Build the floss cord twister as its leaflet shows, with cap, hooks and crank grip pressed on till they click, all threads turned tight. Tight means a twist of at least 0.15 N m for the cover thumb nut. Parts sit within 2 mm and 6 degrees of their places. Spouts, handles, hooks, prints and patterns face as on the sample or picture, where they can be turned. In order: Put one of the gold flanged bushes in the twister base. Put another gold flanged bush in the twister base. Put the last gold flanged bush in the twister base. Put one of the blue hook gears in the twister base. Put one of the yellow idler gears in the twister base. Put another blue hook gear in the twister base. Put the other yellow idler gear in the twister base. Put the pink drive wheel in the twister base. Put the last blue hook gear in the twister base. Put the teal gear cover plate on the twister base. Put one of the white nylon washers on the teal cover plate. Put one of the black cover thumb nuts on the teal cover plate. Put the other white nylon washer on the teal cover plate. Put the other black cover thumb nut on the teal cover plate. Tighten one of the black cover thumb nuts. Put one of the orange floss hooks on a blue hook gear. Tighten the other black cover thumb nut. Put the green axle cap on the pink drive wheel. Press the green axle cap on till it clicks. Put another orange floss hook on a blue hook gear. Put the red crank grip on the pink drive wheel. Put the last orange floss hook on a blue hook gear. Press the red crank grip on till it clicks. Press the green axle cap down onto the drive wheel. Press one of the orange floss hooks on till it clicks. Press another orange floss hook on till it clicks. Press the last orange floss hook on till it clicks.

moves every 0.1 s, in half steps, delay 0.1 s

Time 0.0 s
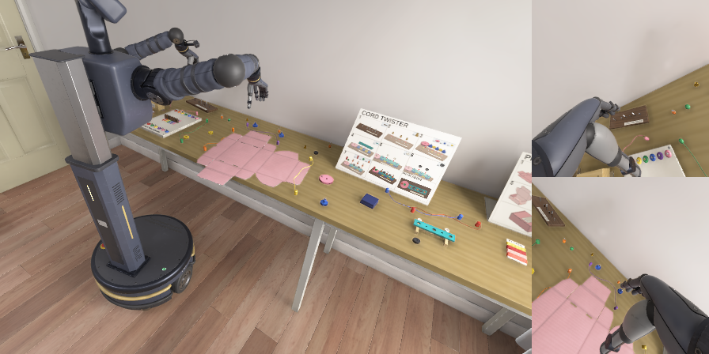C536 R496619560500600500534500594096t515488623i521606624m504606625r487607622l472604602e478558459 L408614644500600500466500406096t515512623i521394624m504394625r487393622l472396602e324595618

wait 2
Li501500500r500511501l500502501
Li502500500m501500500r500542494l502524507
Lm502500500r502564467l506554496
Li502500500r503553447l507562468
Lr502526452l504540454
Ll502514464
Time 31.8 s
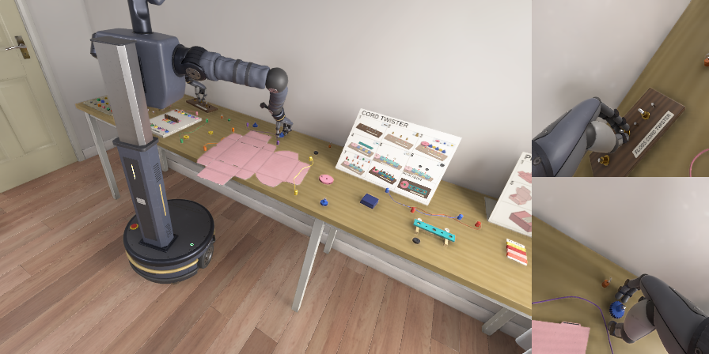C536 R538680602500600500567500574041t515519624i524575626m507575625r490540566l478539559e517581522 L406673693500600500416500446001t515461625i524445626m506445626r490459560l479460553e314611648

hold
L500502500
L500500500
hold
Rt500505500i500495500m500496500 Lt501493498i499503499m500503499
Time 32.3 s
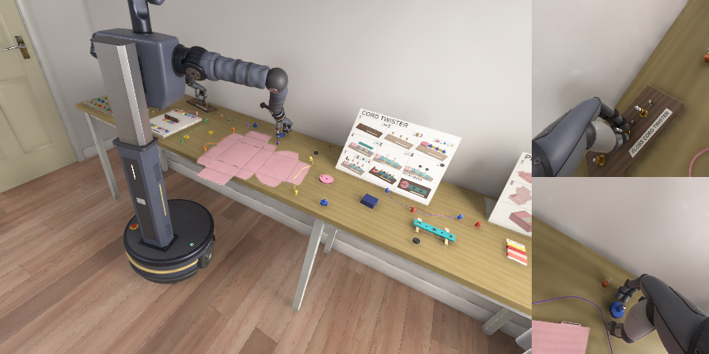C536 R538680602500600500567500574041t515519624i524575626m507575625r490540566l478539559e517580522 L406675693500600500416500446001t515461625i524445626m506445626r490459560l479460553e314611648

Rt500512500i500488500m500488500 Lt500498500i500501500m500501500
Lt500501500i500499500m500499500
Rt500505500i500494500m500495500 Lt500502500i500498500m500498500
Lt500503500i500497500m500497500
Rt501505498i499497499m500499499r500500499l501500499 Lt500504500i500495500m500495500
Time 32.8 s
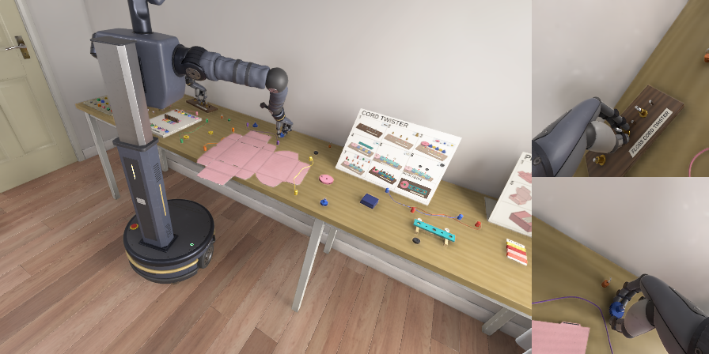C536 R538680602500600500567500574024t515527625i524565626m507566625r490540566l478539559e517580522 L406675693500600500416500446005t515463625i525444626m506443626r490459560l479460553e314611648

Rt501506498m500498499r500500497l501500497 Lt500511499i501488499m500487499r500500502l500500502
Ri499496499m500497499 Lt500515499i499484499m500484499r500500503l500502503
Rr500500497 Li499487499m500488499r499500504
Rr500501498l500501498 Li499493500m500494500l501501503
Rr500501498
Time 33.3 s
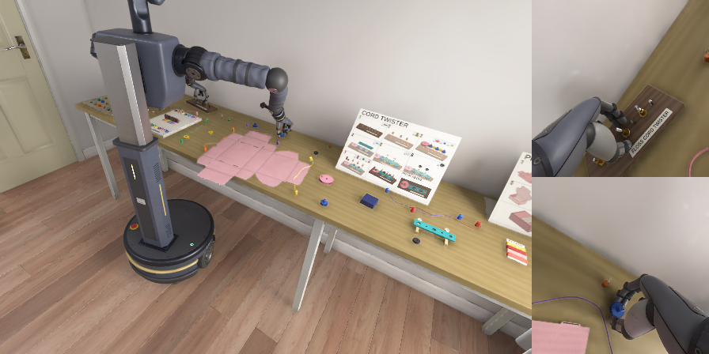C536 R538680602500600500567500574023t515527624i524565626m507565625r490540563l479539557e517580522 L406675693500600500416500446036t515478624i524427625m506427625r490459563l479462556e314611648

Lr500500502
R500498500 L500498500i500501500l500500501
R500490500 L500492500l500500501
R497482501 L500482500r500501501l500500501
R483470504 L500470500
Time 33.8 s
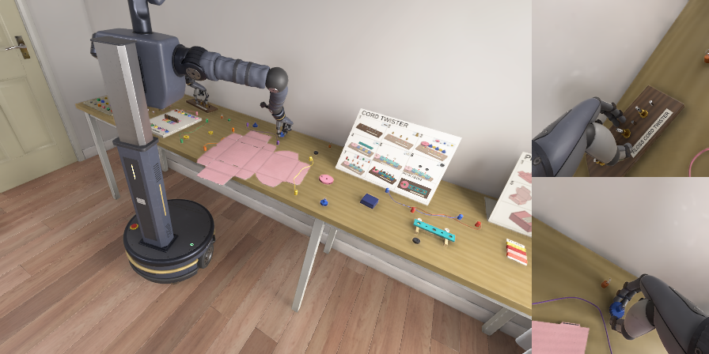C536 R538678603500600500567500574023t515527624i524565626m507565625r490541561l479540555e517579521 L406673693500600500416500446038t514480624i524427626m506426625r490459565l479461559e313611648

R464460512 L500460496500502500500
R431456525 L498456478500514500500
R401460538t500505499r500501499l500500499 L498458454500530500500e476472506
R384466547 L499470423500540500500
R382470552t500506499i499496499 L499482399498542499500
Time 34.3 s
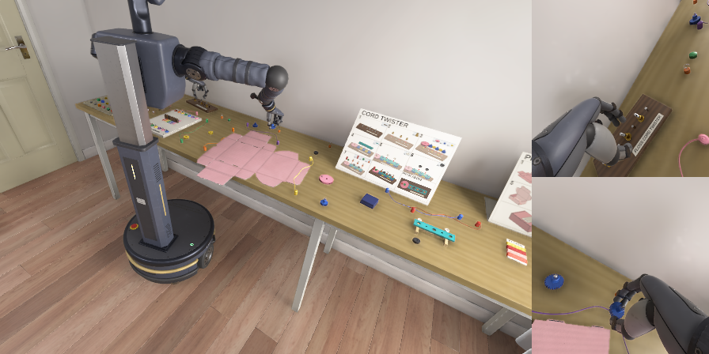C536 R518667610500600501567500574023t515527624i524565626m507565625r490542560l478540555e517580522 L406663684500600501407500462038t514480624i524427626m506426625r490460566l479461559e308605649

R384478555r500500499 L499492387498542499500
R385480557e504562570 L500496385500540500500
R387482563l500500499 L501500383499538502500
R388484565 L499500382497538501500
R388488567498500499500 L499502382498538499500e497504497
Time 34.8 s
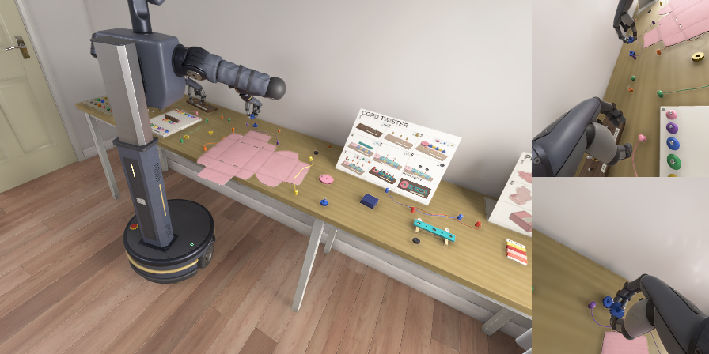C536 R487662626500600500567500574023t515527624i524565626m507565625r490541560l478540554e517598542 L406662653500600501400500498038t514480624i524427626m506426625r490460566l479461559e303607647

R391488570 L500504385498538499500
R392490573e454562624 L500504385498536499500
R393492575e444550622 L501506383499536502500
R396494579e432544620 L501506383500536500500
R398496579e424536613 L500508385498536499500
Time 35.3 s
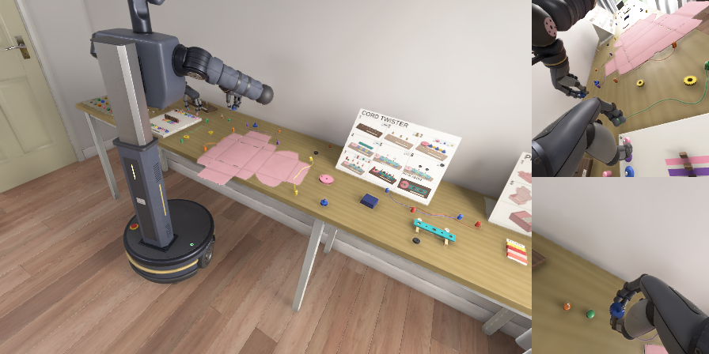C536 R459660645500600500567500574023t515527624i524565626m507565625r490541559l478540554e503614574 L406663622500600501405500531038t514480624i524427626m506426625r490460566l479461559e306610646

R398496584e418526606 L498510384498538499500
R400498586e410518599 L500512385500538500500
R403504588e406510591 L499516387500538500500
R408508587e404504581 L499522389499540502500
R417514584e407500568 L500528402499540502500
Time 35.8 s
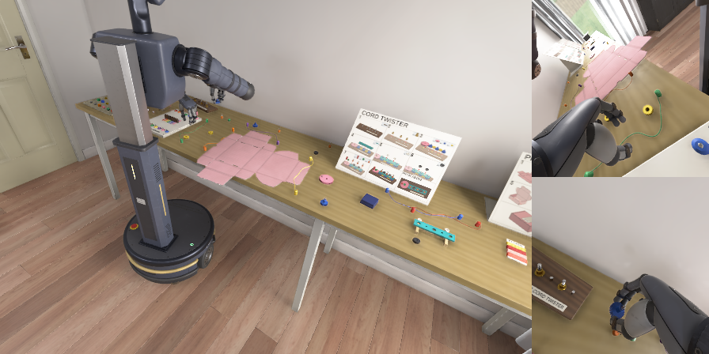C536 R432660668500600499567500574023t515527624i524565626m507565625r490541559l478540554e479618600 L406667592500600501422500563038t514480624i524427626m506426625r490460566l479461559e319617646

R429520576e415498551 L500532419498538499500
R455524552 L500530449498528499500
R479522527 L501524475500518500500
R495514509 L501514492
L501504498
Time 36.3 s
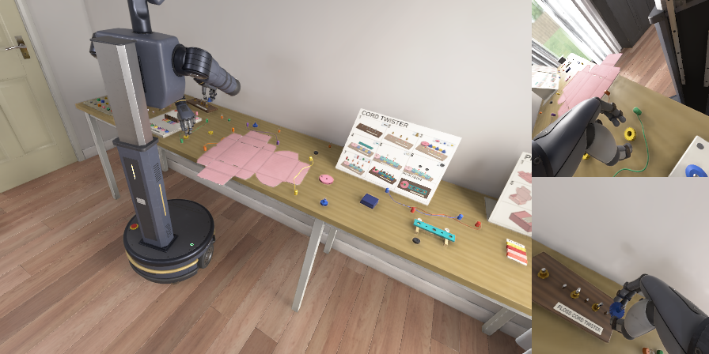C536 R421665680500600499567500574023t515527624i524565626m507565625r490541559l478540554e465618607 L406674580500600500438500579038t514480624i524427626m506426625r490460566l479461559e328621644

hold
hold
R500512500 L501510498
R500522500 L501520496
R500526500 L501522496498502499500
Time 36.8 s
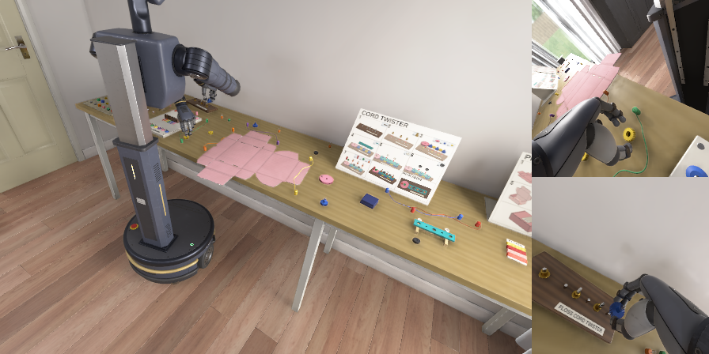C536 R421668680500600500567500574023t515527624i524565626m507565625r490541559l478540554e465619607 L406676579500600500438500578038t514480624i524427626m506426625r490460566l479461559e327622643

R499524502 L501518498
R499518502 L500516500500500500500
R500512500 L500514500
R500508500 L500510500
R500508500
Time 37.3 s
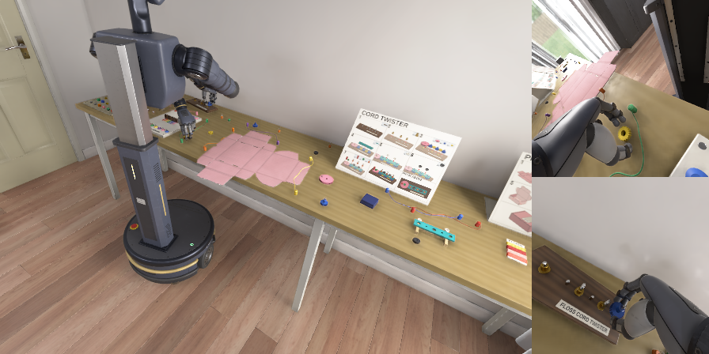C536 R421672680500600500567500574023t515527624i524565626m507565625r490541559l478540554e464621606 L406680579500600500438500579038t514480624i524427626m506426625r490460566l479461559e327624642

R500510500
R501514498
R501514498 Lt501500500
R500514500
hold
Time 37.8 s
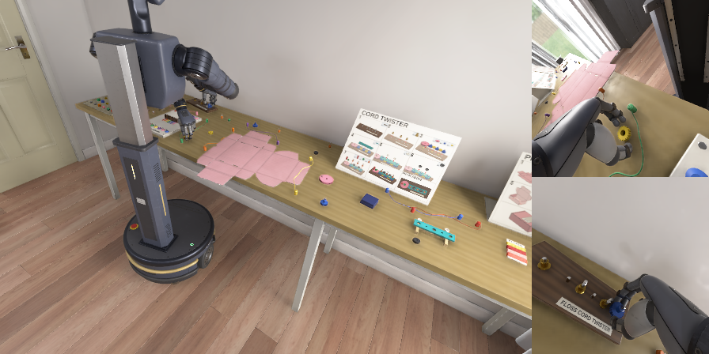C536 R421675680500600500567500574023t515527624i524565626m507565625r490541559l478540554e463622605 L406680579500600500438500579038t515480624i524427625m506426625r490460566l479461559e327624642

Lt501500500
hold
hold
Rt501503500i500498500m500499500 Lt500492500i500509500m500508500
Rt501500500i500500501m500499500 Lt500488500i500512500m500512500
Rt500499500i500502500m500502500 Lm500512500
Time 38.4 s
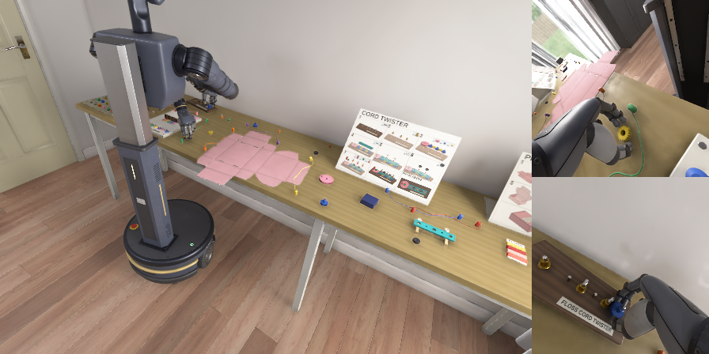C536 R421676680500600500567500574024t515527624i524565626m507566625r490541559l478540554e463622605 L406680579500600500438500579026t515474624i524433626m506433625r490460566l479461559e327624642

Rt500497500i500503500m500503500 Lt500496500m500505500
Rt500496500i500504499m500504500 Li500501500m500500499
Rt500492500i500509499m500508500r500500502l500500501 Lt500495499i499503499m500502499r500500498l500499499
Rt500494500l500500502 Lt500495498r500500497l501499498
Lt500493498i499504499m500504499l501500497
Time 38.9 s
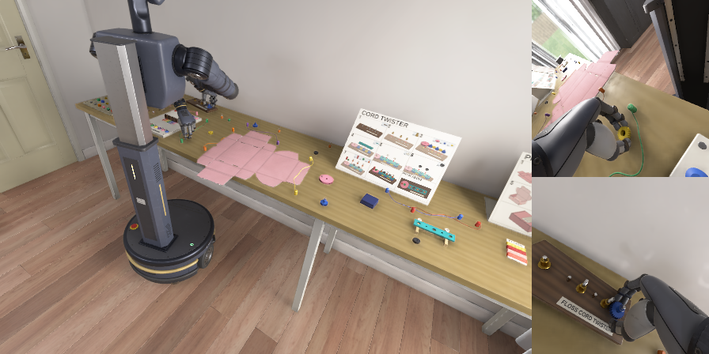C536 R421676680500600500567500574039t515520624i524574625m507573625r490541561l478540554e463622605 L406680579500600500438500579019t515471625i524438626m507437625r490460564l479461558e327624642

Rr500500502 Lr500500497l501500497
Rl500500502 Lt501495499i500503499m500503499r500500497
R500496500r500500502 L500498500r500499498
R500488500r500500502 L500496500l500499499
R500472500l500500502 L500492500
